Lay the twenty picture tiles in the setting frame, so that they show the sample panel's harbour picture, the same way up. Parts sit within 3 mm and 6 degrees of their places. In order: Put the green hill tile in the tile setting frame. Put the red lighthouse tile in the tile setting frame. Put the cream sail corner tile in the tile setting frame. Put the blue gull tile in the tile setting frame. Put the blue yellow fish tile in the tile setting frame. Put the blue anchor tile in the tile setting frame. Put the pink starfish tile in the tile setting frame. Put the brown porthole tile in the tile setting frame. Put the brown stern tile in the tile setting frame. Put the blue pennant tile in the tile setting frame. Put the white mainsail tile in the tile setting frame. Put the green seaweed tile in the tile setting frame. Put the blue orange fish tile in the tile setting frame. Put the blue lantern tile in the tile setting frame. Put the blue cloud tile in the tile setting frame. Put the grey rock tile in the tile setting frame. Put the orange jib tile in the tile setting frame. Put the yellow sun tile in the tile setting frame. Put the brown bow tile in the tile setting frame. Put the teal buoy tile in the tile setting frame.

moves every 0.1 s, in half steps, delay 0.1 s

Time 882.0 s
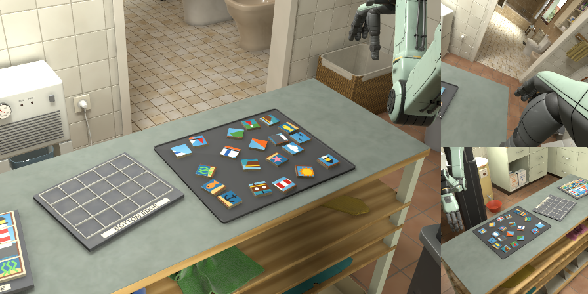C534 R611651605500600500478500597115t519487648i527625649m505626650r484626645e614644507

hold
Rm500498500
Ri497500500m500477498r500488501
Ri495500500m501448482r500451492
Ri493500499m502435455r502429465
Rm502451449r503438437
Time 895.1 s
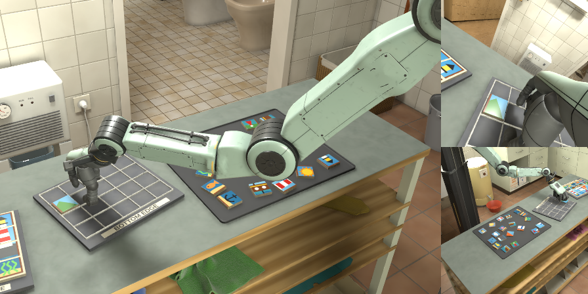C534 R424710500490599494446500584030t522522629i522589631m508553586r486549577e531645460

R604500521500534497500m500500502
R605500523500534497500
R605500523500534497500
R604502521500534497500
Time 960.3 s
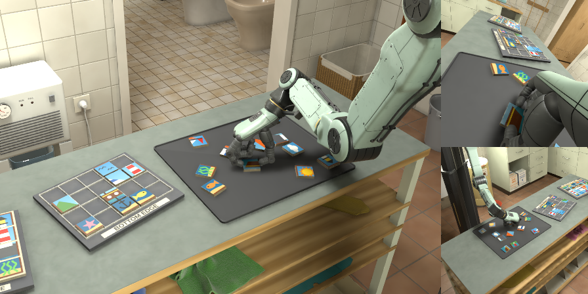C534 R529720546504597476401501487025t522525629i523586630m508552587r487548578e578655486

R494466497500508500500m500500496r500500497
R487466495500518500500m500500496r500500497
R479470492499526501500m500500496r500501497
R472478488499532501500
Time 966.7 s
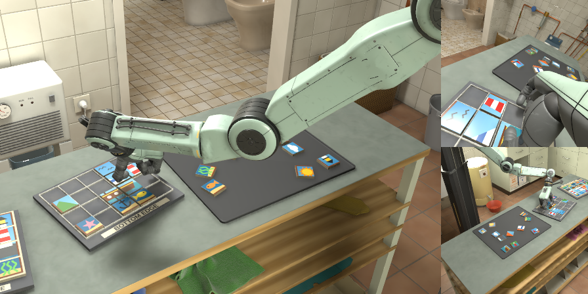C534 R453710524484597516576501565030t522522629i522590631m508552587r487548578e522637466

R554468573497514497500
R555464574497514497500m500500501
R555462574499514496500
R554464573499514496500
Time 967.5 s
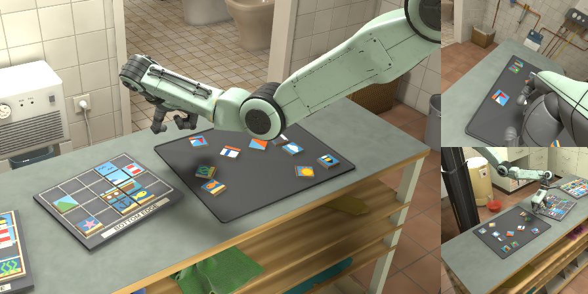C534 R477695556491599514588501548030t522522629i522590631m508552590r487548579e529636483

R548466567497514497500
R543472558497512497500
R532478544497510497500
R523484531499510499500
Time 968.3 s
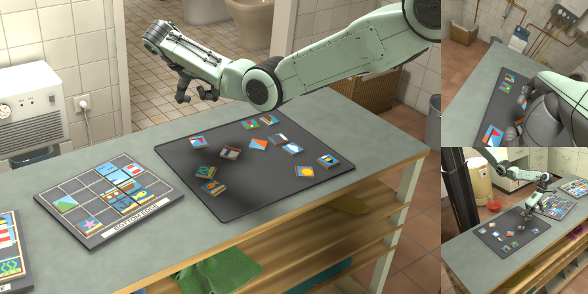C534 R491685575496599511594500534030t522522629i522590631m508552590r487548579e531629497

hold
R500502500
R500512500e499510501
R500526500e499526501
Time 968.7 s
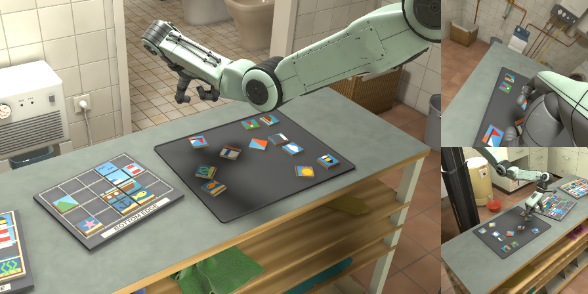C534 R491686575496599512594500534030t522522629i522590631m508552590r487548579e531629496

R500538500e499538501
R500548500e499540501
R500548500e499538501
R500542500e499538501
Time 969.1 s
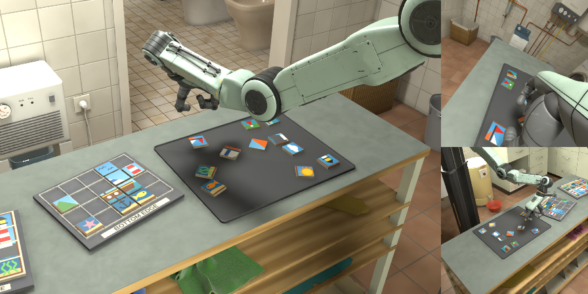C534 R491694575496599512594500534030t522522629i522590631m508552590r487548579e530636496

R500536500e500538500
R500536500e500538500
R500536500e500538500
R500536500e500538500
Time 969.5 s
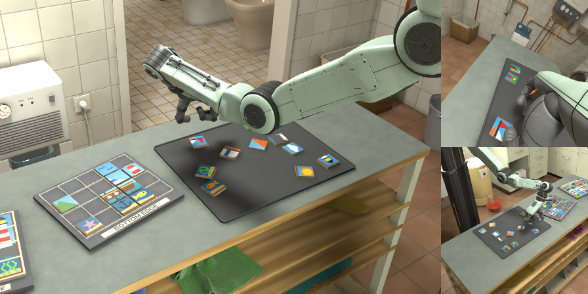C534 R491703575496599512594500534030t522522629i522590631m508552590r487548579e530644497

R500536500e500538500
R500538500e500538500
R500534500e500538500
R500524500e500538500
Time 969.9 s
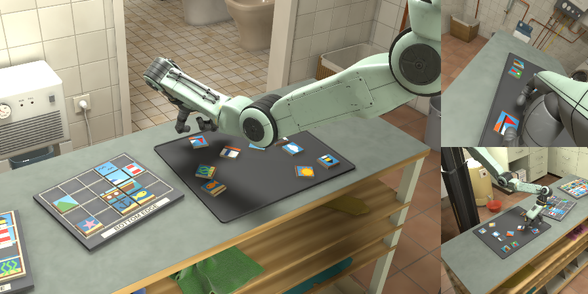C534 R491711575496599512594500534030t522522629i522590631m508552590r487548579e530653497

R500512500e500524500
hold
hold
R501500499
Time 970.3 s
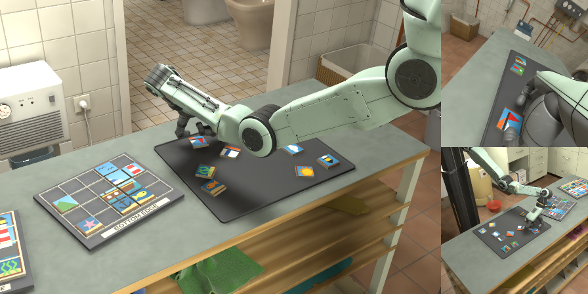C534 R491715575496599512594500534030t522522629i522590631m508552590r487548579e530658497

hold
R500502500
R500514500
R500526500499498499500
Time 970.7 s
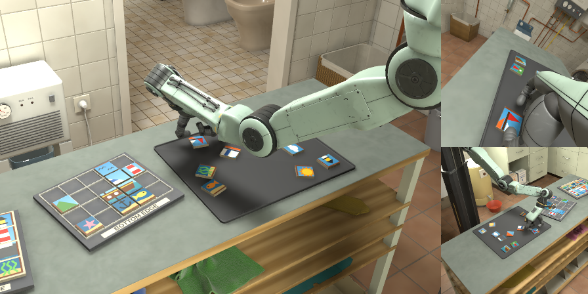C534 R491715575496599512594500534030t522522629i522590631m508552590r487548579e531658496

R500528500
R499520499500500500500
hold
R501504499
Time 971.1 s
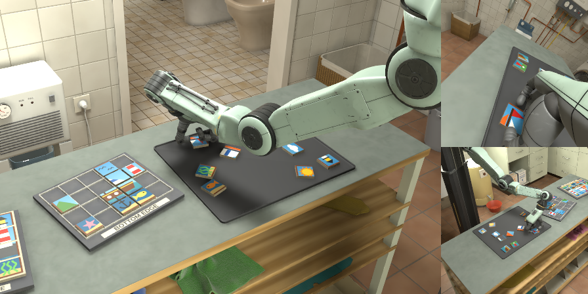C534 R491720575496599511594500535030t522522629i522590631m508552590r487548579e530658497

hold
R500500500
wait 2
R499500501t500503500i500497500
R498500504t500505500i500495500
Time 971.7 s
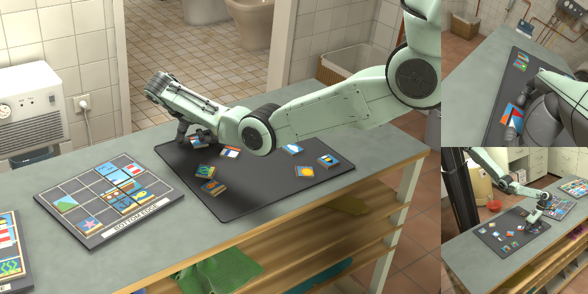C534 R491720575496599511594500535030t522522629i522590631m508552590r487548579e530658497

hold
Ri501495500
Rt500500499i500499499
R500498500t500504498i501496498m500500498r500500499
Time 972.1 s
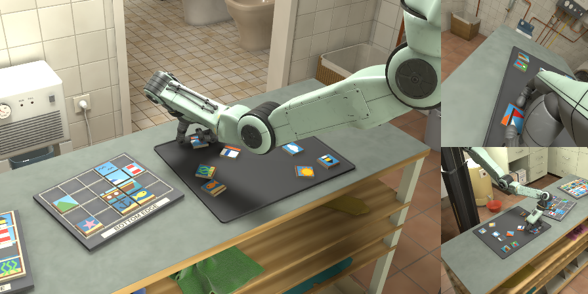C534 R491720576496599511594500535025t522525629i522586631m508552590r487548579e530657497

R500486500t500507498i501493498m500499496r500500496
R499474499500498500500t500509498i501492498
R495468494500492500500i501491497m500500496r500500496
R488466490500484500500m500500496r500500497
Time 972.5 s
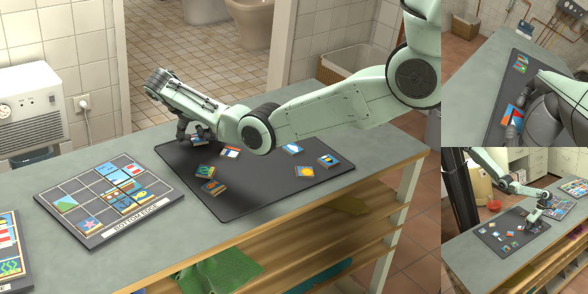C534 R491717575496599511593500536024t522526629i523586631m508552586r487548576e530658497

R475470482500474500500i501491497m500500496r500500497
R464478476500466500500m500500496r500501497
R459488470500464500500t501509497m500500496r500501497
R456494467500464500500
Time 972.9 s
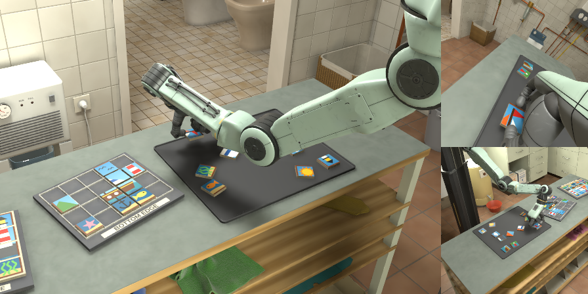C534 R486711572494599510585500553024t522525629i522586631m508552582r487548572e531662492

R453496467500464500500m500500497r500501497
R452498465500464500500
R450500467500464500500m500501498r500501498
R452502465500462500500
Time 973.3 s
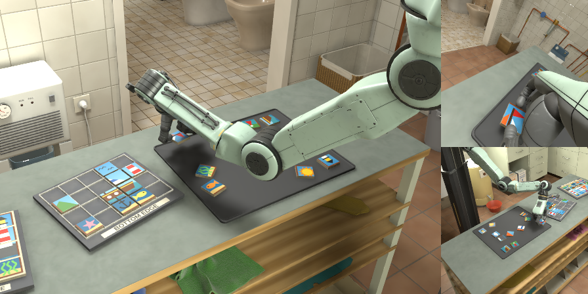C534 R475710564492599508567500574024t523526629i522586631m508552578r487550569e532667485

R453500467501464501500m500502498r500502499
R453500467501464501500
R453500467499464501500
R450498467499464501500
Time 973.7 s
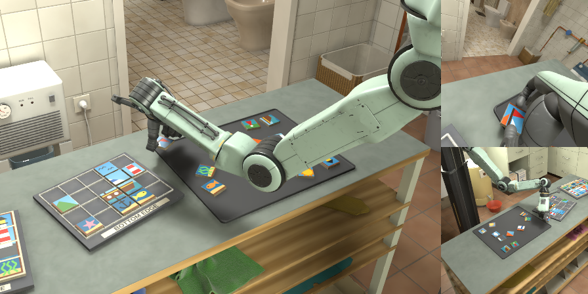C534 R464710557490599506544499590025t523526629i522586631m508554576r487552568e532670479

R450500467500464500500
R452500465500464500500
R452500465500464503500
R453500467500464503500
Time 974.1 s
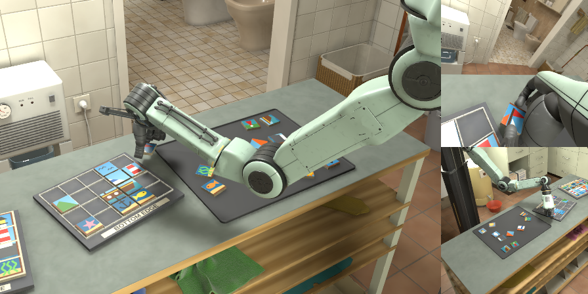C534 R453710549490599502517500599025t523526629i522586631m508554575r487552568e532671476

R453500467500464500500
R452498468500464500500
R450498467499464501500
R452500465499464501500
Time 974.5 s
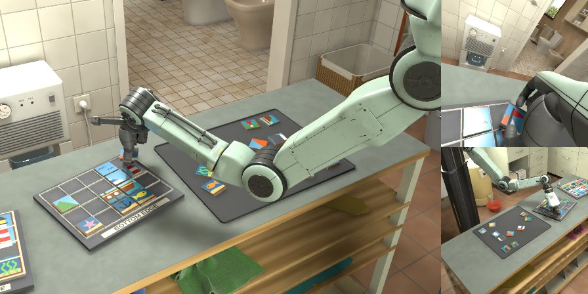C534 R442710542489599499489499599025t523526629i522586631m508554575r487552568e531671474

R452500465500464503500
R453500467500464503500
R452502468500464500500
R452506468500464500500
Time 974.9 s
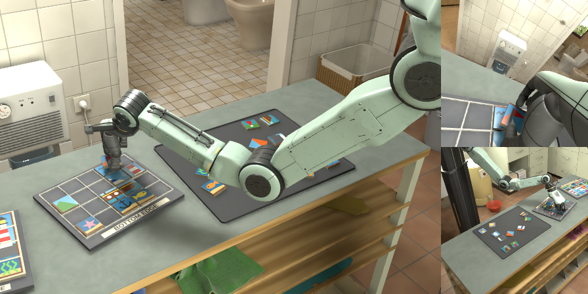C534 R432710534489599496462500592025t523526629i522586631m508554575r487552568e529670473

R456508470500464503500
R463510474500466503500
R474512481499470501500
R484512488499478501500
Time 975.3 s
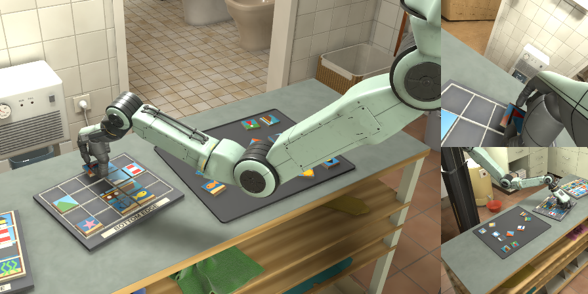C534 R422712527491599494438499578025t523526629i522586631m508554575r487552568e526668474

R493508495499488501500
hold
R500500500
hold
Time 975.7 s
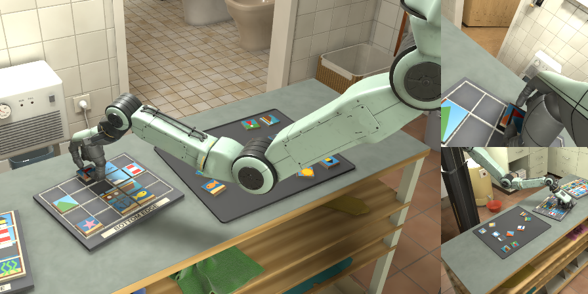C534 R419714525492599492430500571025t523526629i522586631m508554575r487552568e526667475

R500502500
R500510500
R500520500
R500518500
